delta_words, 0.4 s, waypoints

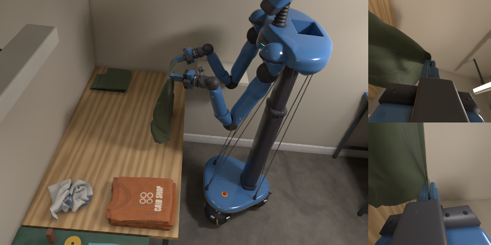R 39 1026 1750, -92 35 -17, -38 -90 19, 7. L 29 932 1422, -92 13 36, -15 -99 -1, 3. Base. Camera 1479, 7 66 75, 100 -10 0

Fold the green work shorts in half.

R right 7 up 27 away 27 tipaway 8 cw 6 tipleft 9 close 2 L right 5 down 31 away 12 cw 4 open 2 B500500500
